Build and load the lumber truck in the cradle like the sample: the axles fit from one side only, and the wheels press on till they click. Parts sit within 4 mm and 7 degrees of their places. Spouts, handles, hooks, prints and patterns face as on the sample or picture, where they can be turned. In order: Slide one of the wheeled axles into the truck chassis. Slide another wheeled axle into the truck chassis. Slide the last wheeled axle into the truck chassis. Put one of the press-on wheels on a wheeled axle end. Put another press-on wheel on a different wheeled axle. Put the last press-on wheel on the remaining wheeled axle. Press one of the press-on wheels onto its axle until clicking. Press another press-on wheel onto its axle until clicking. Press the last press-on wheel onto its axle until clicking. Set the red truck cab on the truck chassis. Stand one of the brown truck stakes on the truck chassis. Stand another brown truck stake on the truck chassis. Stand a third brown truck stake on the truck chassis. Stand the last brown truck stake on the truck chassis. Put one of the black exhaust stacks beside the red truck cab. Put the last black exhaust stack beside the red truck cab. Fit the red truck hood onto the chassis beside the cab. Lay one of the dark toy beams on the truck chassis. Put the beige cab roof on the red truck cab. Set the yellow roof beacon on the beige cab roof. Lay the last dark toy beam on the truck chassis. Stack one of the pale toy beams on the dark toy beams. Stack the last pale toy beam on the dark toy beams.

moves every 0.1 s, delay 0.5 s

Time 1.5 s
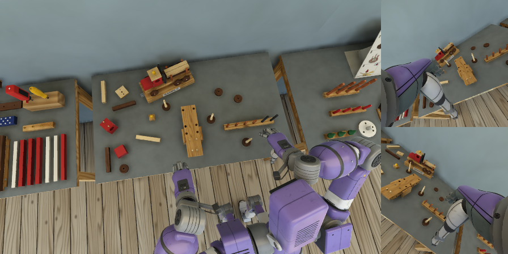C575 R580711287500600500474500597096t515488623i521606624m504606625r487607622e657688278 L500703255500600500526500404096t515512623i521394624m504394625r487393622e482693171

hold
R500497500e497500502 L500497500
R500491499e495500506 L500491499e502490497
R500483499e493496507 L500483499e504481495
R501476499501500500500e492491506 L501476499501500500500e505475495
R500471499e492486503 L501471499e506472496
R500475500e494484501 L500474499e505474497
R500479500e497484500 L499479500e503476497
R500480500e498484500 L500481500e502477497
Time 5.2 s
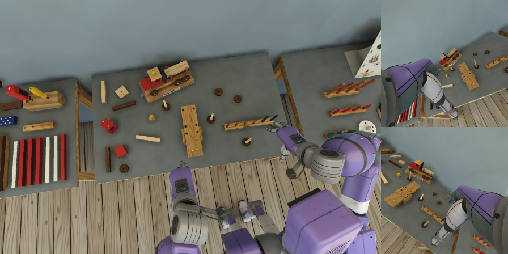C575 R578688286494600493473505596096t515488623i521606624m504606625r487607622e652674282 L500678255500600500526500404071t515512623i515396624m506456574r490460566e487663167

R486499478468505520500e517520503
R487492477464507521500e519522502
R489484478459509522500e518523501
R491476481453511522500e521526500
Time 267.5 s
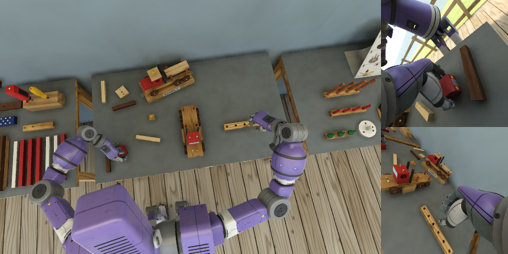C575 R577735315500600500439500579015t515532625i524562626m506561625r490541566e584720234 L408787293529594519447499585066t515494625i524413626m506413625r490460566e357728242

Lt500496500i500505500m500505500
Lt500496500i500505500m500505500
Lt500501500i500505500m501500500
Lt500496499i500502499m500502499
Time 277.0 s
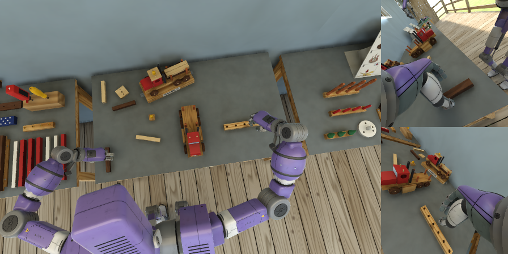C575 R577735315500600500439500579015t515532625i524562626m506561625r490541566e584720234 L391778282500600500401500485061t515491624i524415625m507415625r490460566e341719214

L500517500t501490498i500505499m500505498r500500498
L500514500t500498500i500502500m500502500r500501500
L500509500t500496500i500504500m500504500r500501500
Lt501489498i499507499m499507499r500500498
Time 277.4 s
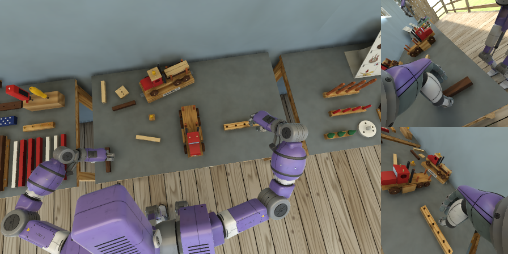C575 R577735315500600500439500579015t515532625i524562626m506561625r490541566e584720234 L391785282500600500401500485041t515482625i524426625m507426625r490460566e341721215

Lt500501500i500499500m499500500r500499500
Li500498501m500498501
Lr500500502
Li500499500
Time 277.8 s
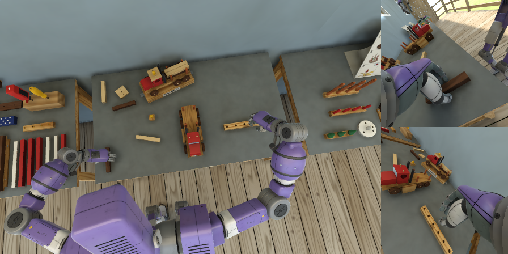C575 R577735315500600500439500579015t515532625i524562626m506561625r490541566e584720234 L391790282500600500401500485035t515478624i524428625m507428625r490460566e342723216

Lt500498501i500504500m500503500
Lt500495501i500506500m500506500
Lt500495500
Lt500494500i500506500m500506500
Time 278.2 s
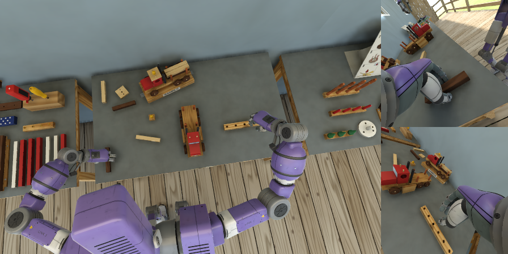C575 R577735315500600500439500579015t515532625i524562626m506561625r490541566e584720234 L391790282500600500401500485035t515478624i523428626m506428626r490459566e342723216

Lt500494500i500506500m500506500
Lt500495500i500506500m500506500
Lt500499499i500507499m500506499
Lt500491497i500504498m500503498r500500499
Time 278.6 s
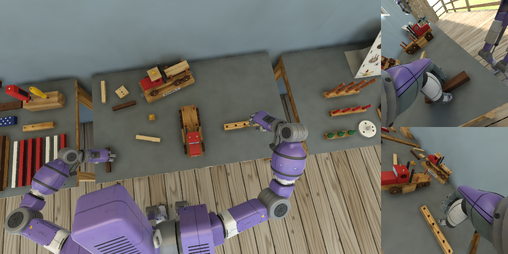C575 R577735315500600500439500579015t515532625i524562626m506561625r490541566e584720234 L391790282500600500401500485025t515474625i523434626m506434626r490460566e342723216

Lt501483495i499506498m500505497r500500497
Lt502476492i498508497m499507496
L500498500m499509496r500500497
L500489500t502480493i498511496m499510495r500500497
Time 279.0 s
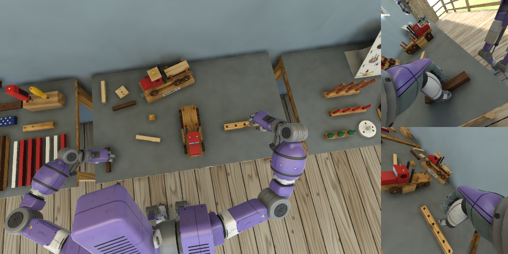C575 R577735315500600500439500579015t515532625i524562626m506561625r490541566e584720234 L391790282500600500401500485018t515473625i524440626m506439626r490460566e342723216

L500478500
L500469500m500510496r500500497
L500465500
L500470500r500499497e498488499
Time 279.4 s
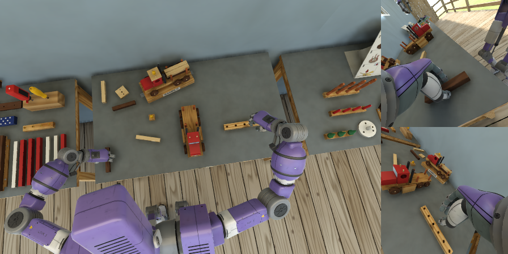C575 R577735315500600500439500579015t515532625i524562626m506561625r490541566e584720234 L391790282500600500401500485016t515469624i523438626m506438625r490460563e342723216

L500478500
L500489500
L500496500r500499498
hold
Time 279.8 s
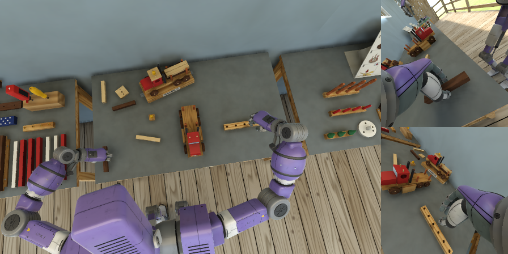C575 R577735315500600500439500579015t515532625i524562626m506561625r490541566e584720234 L391778282500600500401500485016t515469624i523439625m506438625r490460559e341720214

hold
hold
hold
hold
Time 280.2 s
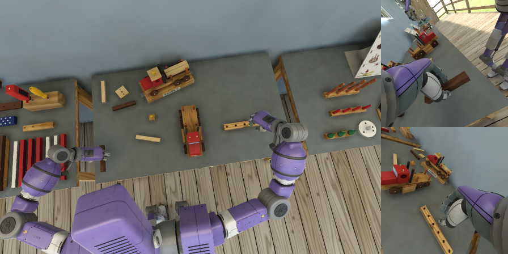C575 R577735315500600500439500579015t515532625i524562626m506561625r490541566e584720234 L391772282500600500401500485016t515469624i523439625m506438625r490458557e340717214

B502499495
B509497483
B517494465
B525491448
B530489439
B532488436
B530488439
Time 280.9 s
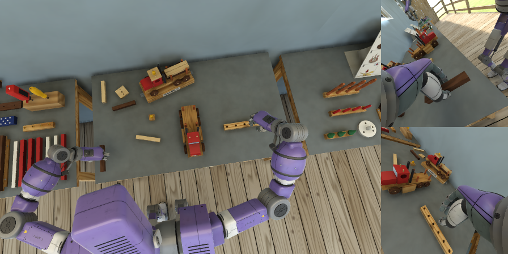C575 R578734314500600500440500580015t515532625i524562626m506561625r490541566e585720233 L392772283500600500401500486016t515469624i523439625m506438625r490458556e341717217

B525490448
B517493464
Lt503480494r500499500 B508497482
hold
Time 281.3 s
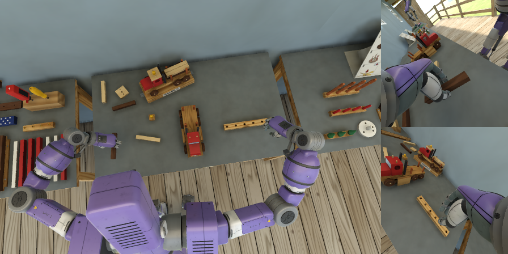C575 R599735307500600500453500588015t515532625i524562626m506561625r490541566e594720224 L410772305500600500400500501016t515469624i523439625m506438625r490458556e351717250

hold
hold
hold
hold
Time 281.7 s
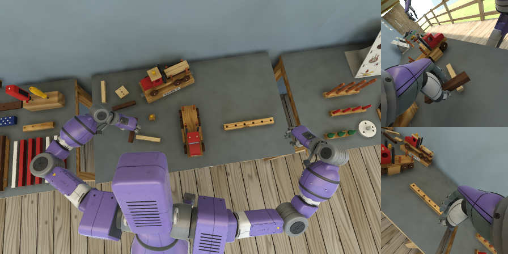C575 R617735298500600500465500594015t515532625i524562626m506561625r490541566e600720218 L430772321499600500401499515016t515469624i523439625m506438625r490458556e361717271

hold
hold
hold
hold
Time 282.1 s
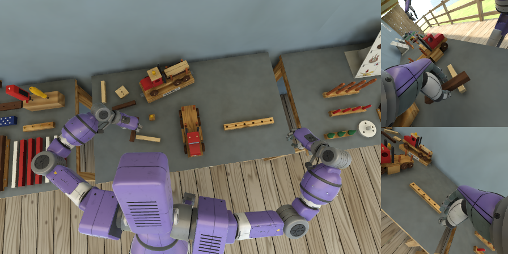C575 R617735297500600500465500594015t515532625i524562626m506561625r490541566e600720217 L429772321500600500401500514016t515469624i523439625m506439625r490457556e361717270

hold
L500484500
L501467500
L504452501
